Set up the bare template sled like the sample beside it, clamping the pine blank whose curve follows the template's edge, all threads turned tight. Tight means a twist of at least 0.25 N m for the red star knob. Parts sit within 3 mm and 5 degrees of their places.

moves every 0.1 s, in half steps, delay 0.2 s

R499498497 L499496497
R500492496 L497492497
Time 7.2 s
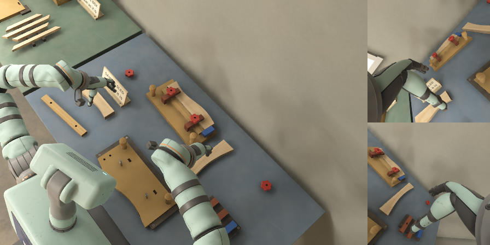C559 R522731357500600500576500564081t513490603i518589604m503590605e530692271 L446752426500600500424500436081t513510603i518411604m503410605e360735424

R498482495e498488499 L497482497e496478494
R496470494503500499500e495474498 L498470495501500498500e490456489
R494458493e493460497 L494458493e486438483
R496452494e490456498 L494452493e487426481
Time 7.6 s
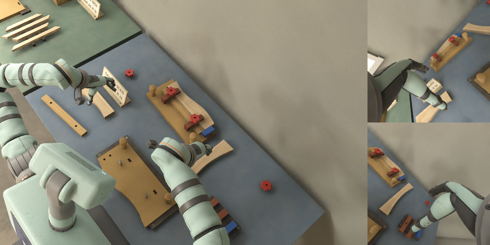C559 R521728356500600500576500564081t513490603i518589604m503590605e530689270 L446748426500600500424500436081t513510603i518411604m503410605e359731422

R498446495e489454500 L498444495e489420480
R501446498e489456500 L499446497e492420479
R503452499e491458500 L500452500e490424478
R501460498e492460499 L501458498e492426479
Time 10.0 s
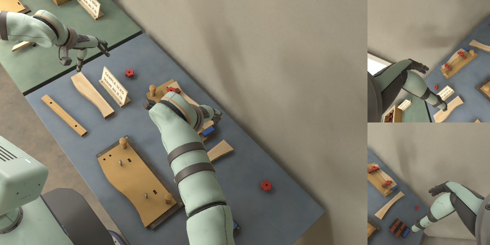C559 R522685357500600500576500564081t513490603i518589604m503590605e522645268 L446705426500600500424500436081t513510603i518411604m503410605e355651398

R518546479500476500500t500509501i500491501m500491500
R532574472500464500500t500511501i500489501m500488500
R539596465500454500500t500513500i500488500m500488500
R544606460502448501500t500511500i500490500m500488500
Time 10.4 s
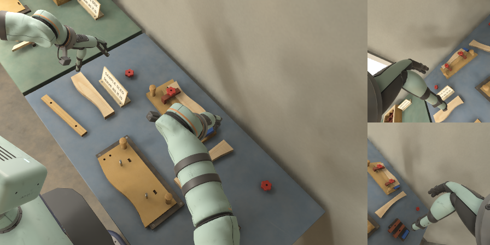C559 R524692354500600500568500574075t513496605i518583606m503584605e525649265 L446705426501600500424500436081t513510603i518411604m503410605e355651398

R541606461502448501500t500505500i500499500m500496500
R538604462500448500500t500509500i500494500m500496500
R538604464500448500500t500503500i500499500m500498500
R539606465500448500500t500504500i500496500m500495500
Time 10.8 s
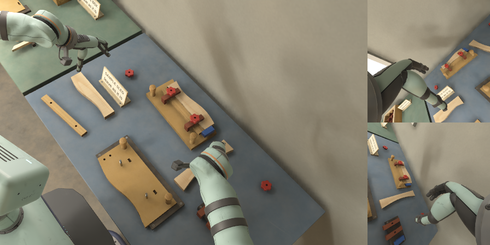C559 R534716347500600500535500594054t513507605i518574606m503573605e535668252 L446705426500600500424500436081t513510603i518411604m503410605e355651398

R542606464500448500500t500503500m500499500
R542606464501446498500t501515498i500491499m500495499
R542608464501446498500t500500499i500499500m500498500
R540606463499448497500t500497500i500499500
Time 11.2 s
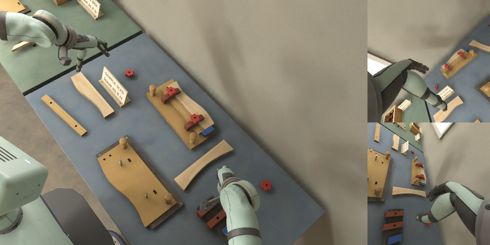C559 R543740339499600500496500600045t513512605i518570606m503569605e538684244 L446705426500600500424500436081t513510603i518411604m503410605e355651398

R539606465499448497500
R537606466501448498500e503574528
R533604469501454498500e502570536
R526592476501466498500e499562537
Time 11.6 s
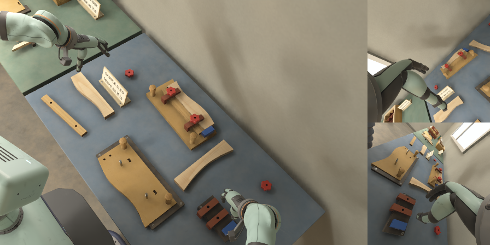C559 R552765331499600500457500590043t513512604i518567606m504567605e539701245 L446705426500600500424500436081t513510603i518411604m503410605e355651398

R515578485499478497500
R508558492499488497500
R501540498
R498520499
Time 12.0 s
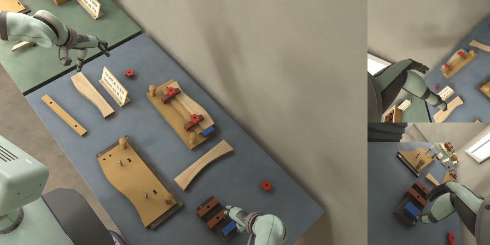C559 R558787327499600500437499578043t513511604i518567606m504567605e539717253 L446705426500600500424500436081t513510603i518411604m503410605e355651398

hold
hold
hold
hold
hold
